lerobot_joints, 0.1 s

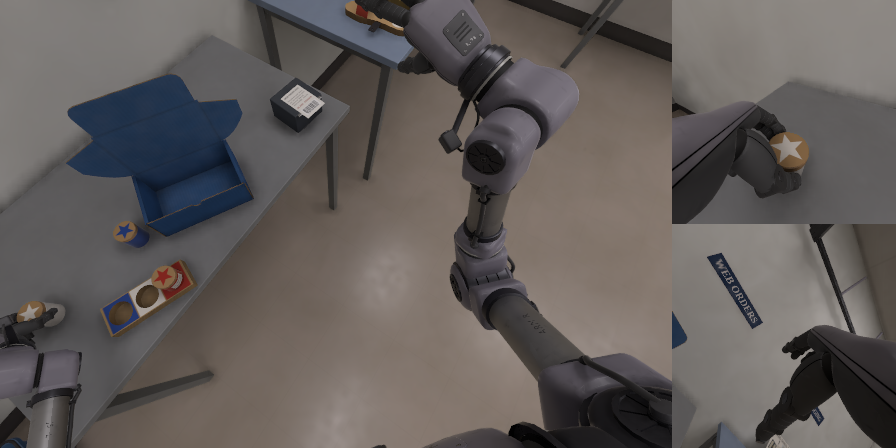R joints 27 14 134 35 -62 -20, 574 -215 472, 85 20 -48, 34 48 81, 96, tips 15 -12 123, 26 105 124, 5 106 125, -16 106 122, -40 102 103. L joints -8 43 83 -2 -42 116, 479 636 47, 62 -8 -78, -12 -99 0, 47, tips 15 -17 124, 23 -78 125, 5 -79 125, -12 -41 59, -27 -38 54. Torso joints 471. Base. Camera 213 -18 758, 34 -11 -93, -31 -95 0
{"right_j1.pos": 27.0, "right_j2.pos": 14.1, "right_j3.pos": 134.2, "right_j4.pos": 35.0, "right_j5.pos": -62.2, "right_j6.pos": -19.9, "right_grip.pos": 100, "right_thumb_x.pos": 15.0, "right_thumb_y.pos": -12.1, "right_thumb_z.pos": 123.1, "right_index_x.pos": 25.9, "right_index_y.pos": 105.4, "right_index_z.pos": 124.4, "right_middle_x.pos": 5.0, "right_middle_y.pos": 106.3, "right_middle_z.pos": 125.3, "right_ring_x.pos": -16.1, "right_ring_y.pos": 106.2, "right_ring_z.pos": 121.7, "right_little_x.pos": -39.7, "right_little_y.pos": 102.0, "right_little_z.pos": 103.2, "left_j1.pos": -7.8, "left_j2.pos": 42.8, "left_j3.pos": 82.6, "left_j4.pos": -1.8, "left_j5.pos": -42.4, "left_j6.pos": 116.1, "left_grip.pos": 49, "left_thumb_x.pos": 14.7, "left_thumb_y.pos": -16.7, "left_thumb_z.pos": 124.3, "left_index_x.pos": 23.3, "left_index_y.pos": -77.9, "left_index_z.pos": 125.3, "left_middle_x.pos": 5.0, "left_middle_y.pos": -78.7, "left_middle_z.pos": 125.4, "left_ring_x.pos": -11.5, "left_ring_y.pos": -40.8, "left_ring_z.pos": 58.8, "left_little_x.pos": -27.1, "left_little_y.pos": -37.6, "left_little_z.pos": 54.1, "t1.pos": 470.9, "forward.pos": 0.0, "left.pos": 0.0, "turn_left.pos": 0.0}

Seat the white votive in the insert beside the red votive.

{"right_j1.pos": 26.9, "right_j2.pos": 14.1, "right_j3.pos": 134.2, "right_j4.pos": 35.0, "right_j5.pos": -62.2, "right_j6.pos": -19.9, "right_grip.pos": 100, "right_thumb_x.pos": 15.0, "right_thumb_y.pos": -12.0, "right_thumb_z.pos": 123.1, "right_index_x.pos": 25.9, "right_index_y.pos": 105.4, "right_index_z.pos": 124.4, "right_middle_x.pos": 5.0, "right_middle_y.pos": 106.3, "right_middle_z.pos": 125.3, "right_ring_x.pos": -16.1, "right_ring_y.pos": 106.2, "right_ring_z.pos": 121.8, "right_little_x.pos": -39.7, "right_little_y.pos": 102.0, "right_little_z.pos": 103.2, "left_j1.pos": -8.6, "left_j2.pos": 43.5, "left_j3.pos": 84.1, "left_j4.pos": -1.3, "left_j5.pos": -42.9, "left_j6.pos": 116.3, "left_grip.pos": 34, "left_thumb_x.pos": 16.7, "left_thumb_y.pos": -33.7, "left_thumb_z.pos": 121.3, "left_index_x.pos": 22.3, "left_index_y.pos": -68.4, "left_index_z.pos": 124.3, "left_middle_x.pos": 5.0, "left_middle_y.pos": -68.2, "left_middle_z.pos": 123.3, "left_ring_x.pos": -11.5, "left_ring_y.pos": -41.4, "left_ring_z.pos": 57.2, "left_little_x.pos": -27.1, "left_little_y.pos": -38.5, "left_little_z.pos": 52.7, "t1.pos": 471.0, "forward.pos": 0.1, "left.pos": 0.0, "turn_left.pos": 0.0}
